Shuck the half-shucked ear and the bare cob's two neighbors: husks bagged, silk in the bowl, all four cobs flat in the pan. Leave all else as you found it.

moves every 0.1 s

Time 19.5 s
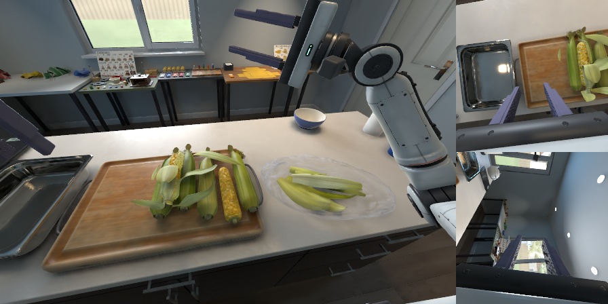C541 R503508355410490543516402513050e609566291 L409548306497598521599500516058e380498226 E488541

R450556494457488492500e483480522
R458557492459493488500e484478520
R467557491461497486500e485477518
R476555491463501485500e485476516
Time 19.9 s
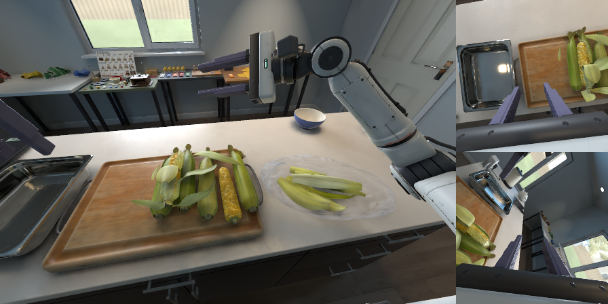C541 R485532351408529528497427568050e602557300 L409548306497598521599500516058e380498226 E488541

R484553491466504484500e486476514
R492549491469507483500e487475512
R499545492472510482500e486475511
R504540493476513482500e488474509
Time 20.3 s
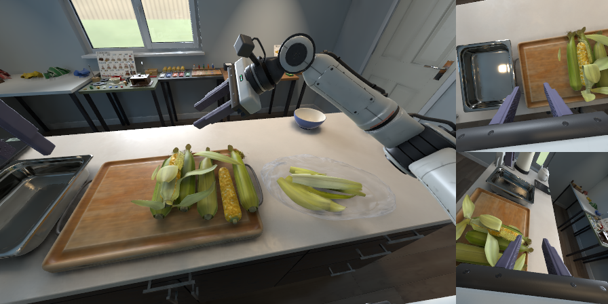C541 R482554347423562517494467594050e595547306 L409548306497598521599500516058e380498226 E488541

R509536495479514482500e487477508
R515532498481515482500e489478506
R517527499484516483500e490479505
R519522500487516485500e491480503
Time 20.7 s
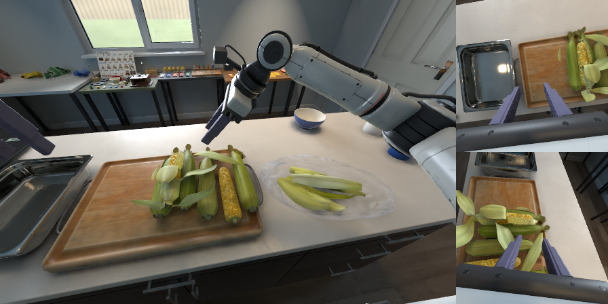C541 R489567346446583513512493599050e591537309 L409548306497598521599499516058e380498226 E488541

R520518501490515486500e493480502
R520514502492515487500e492483502
R519510502493514488500e493485501
R518508503495513490500e493486501
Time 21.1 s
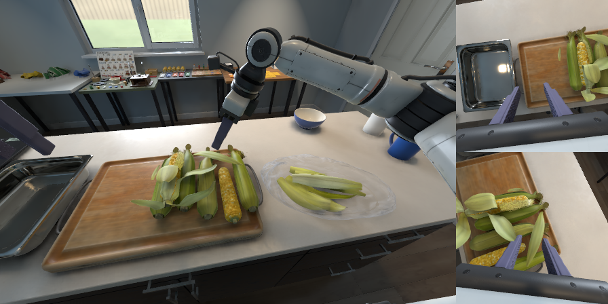C541 R498573347465593512533500594050e588529309 L409548306497598520599499516058e380498226 E488541

R516506503496511492500e496489500
R513504502497509493500e497493500
R510503501498506495500e498495500
R506502501499504497500e498495500
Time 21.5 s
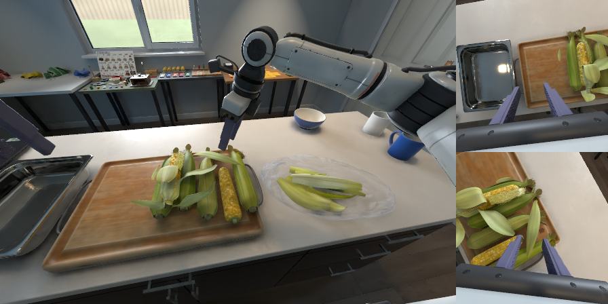C541 R503575348475596512545500590050e586526309 L409548306497598521599499516058e380498226 E488541

R504501501499503498500
R501500500500501499500
hold
hold
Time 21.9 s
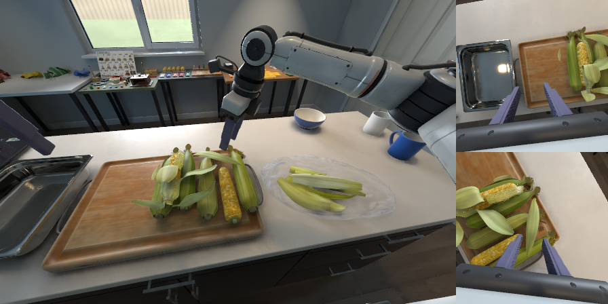C541 R503575348477597512546500589050e586525309 L409548306497598521599499516058e380498226 E488541

R500502500
R497515501
R493529503
R492534503
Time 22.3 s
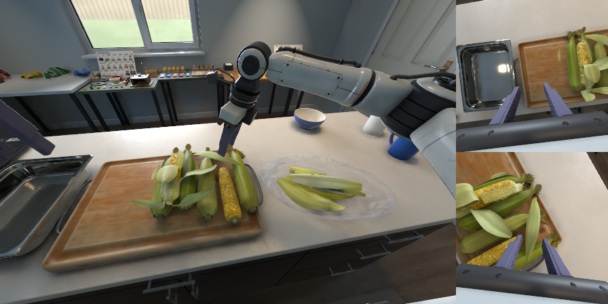C541 R501583349477597512546500589050e585528310 L409548306497598521599499516058e380498226 E488541

R493533503
R493529503
R494523503
R497513501
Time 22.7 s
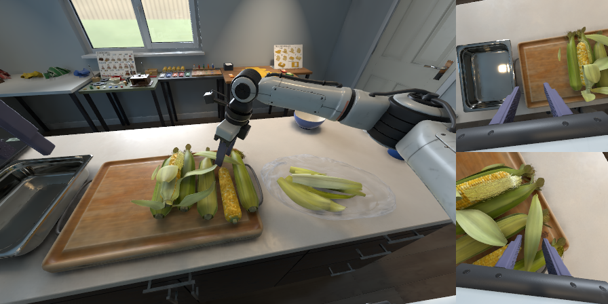C541 R499595350477597512546500589050e583534311 L409548306497598521599499516058e380498226 E488541

hold
hold
R500499501500500500460
R500499501500500500460
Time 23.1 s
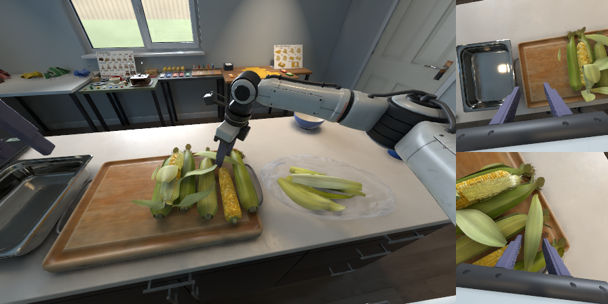C541 R499595350477597512546500589050e583535311 L409548306497598521599499516058e380498226 E488541

R500500500500500500460
R500500500500500500460
R500500500500500500490
R500500500500500500495
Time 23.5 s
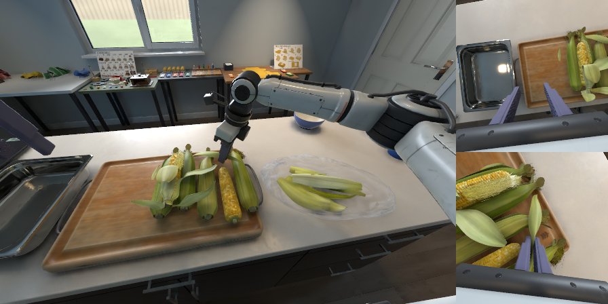C541 R499595350477597512546500589008e583535311 L409548306497598521599499516058e380498226 E488541

hold
hold
R500500500500500500491
R500500500500500500491
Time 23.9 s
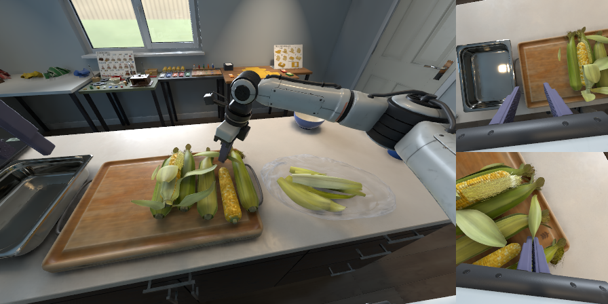C541 R499595350477597512546500589002e583535311 L409548306497598521599499516058e380498226 E488541

R500500500500500500495
hold
hold
hold
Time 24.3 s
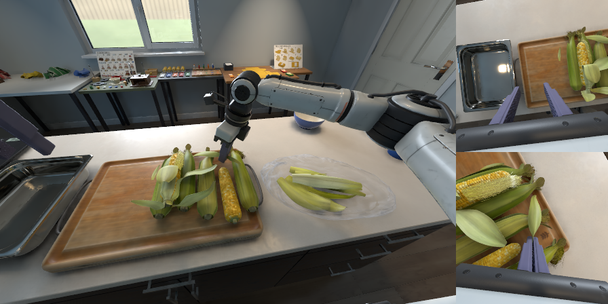C541 R499595350477597512546500589002e583535311 L409548306497598521599499516058e380498226 E488541

hold
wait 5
R500480500e498486500
R500460500
R500452499
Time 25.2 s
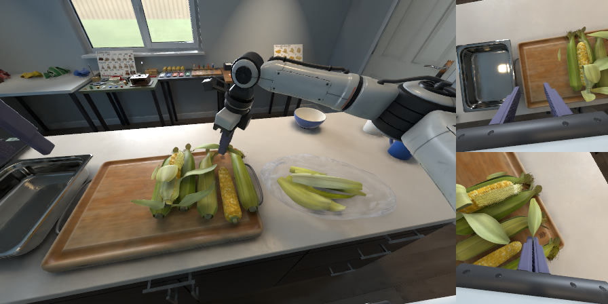C541 R499583350477596512546500589002e582529311 L409548306497598521599499516058e380498226 E488541

R501453499
R505454499
R511456498500499499500
R523461495500498499500e513481493
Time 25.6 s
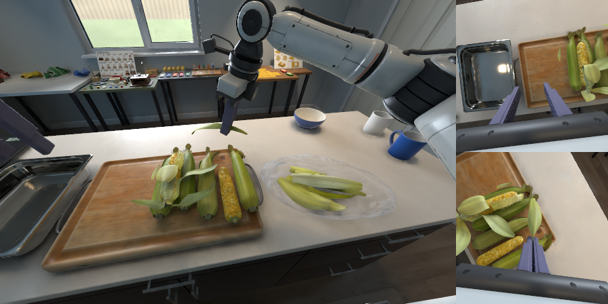C541 R502563349477597512545500589002e582521310 L409548306497598521599499516058e380498226 E488541

R534468491499498500500e525486490
R546479489499497500500e537495486
R553490488500496499500
R556497487500496499500
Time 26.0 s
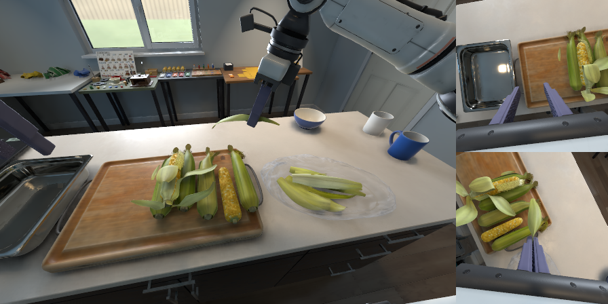C541 R523556344477597511541499591002e597518304 L409548306497598521599499516058e380498226 E488541

R556500487499496499500
R556501487499496499500
R556502487499496499500
R556502487499497500500e535509470
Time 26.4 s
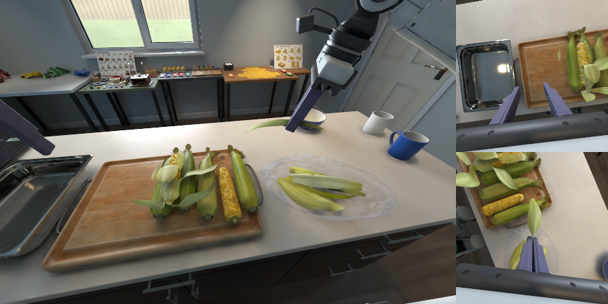C541 R548556339476597509535500594002e615523292 L409548306497598521599499516058e380498226 E488541

R556501487499497499500e532507468 L503501501
R555500487499496499500e528507468 L517507509499500500500
R555502487499496499500 L533513517498500500500
R555508488500496499500 L540516521497500500500
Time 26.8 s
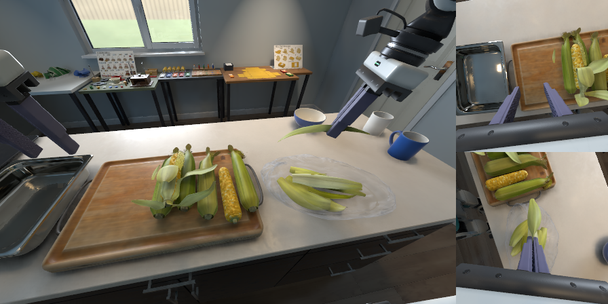C541 R573557333476597508530500595002e628527278 L418552311497598518599500516058e383495232 E488541

R552514488500496499500 L541516520497501500500
R541524490 L540516520498501499500
R528536494499499499500 L540516520498500499500e526492532
R515543497500499499500 L540516521498500499500
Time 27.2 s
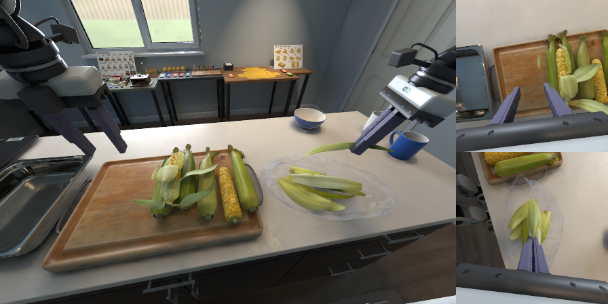C541 R589569329477597506527500596002e636532265 L436559320498599514599500515058e394491247 E488541

R505546499500499500540 L540516520498500499500
R501546500500500500540 L540516520498500500500
R500543500500500500540 L540516520498501500500
R500526500500500500540 L540516520498501499500
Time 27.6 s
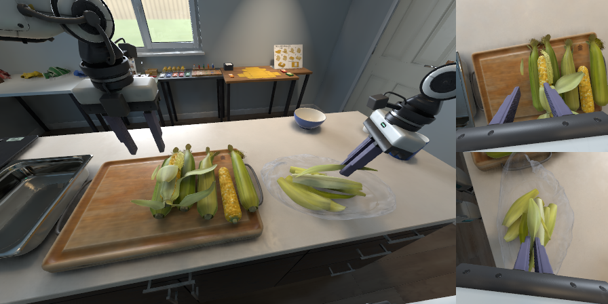C541 R589589329477597506527501596021e638535259 L454566329498600510599501514058e408492262 E488541

R500508500501500500534 L537515519498500499500
L522509512
R500500500500500500500 L507503503
L500499500
